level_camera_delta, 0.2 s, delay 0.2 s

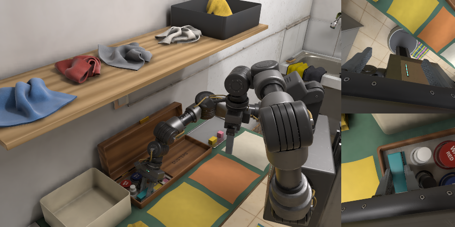R -110 1023 1025, -28 90 -32, -75 0 66, 27. L 200 606 843, 0 100 0, 32 0 95, 110. Base. Camera 1060, 0 52 86, 100 0 0

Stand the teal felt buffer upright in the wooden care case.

R500502500500500500494 L500500500 B500500500
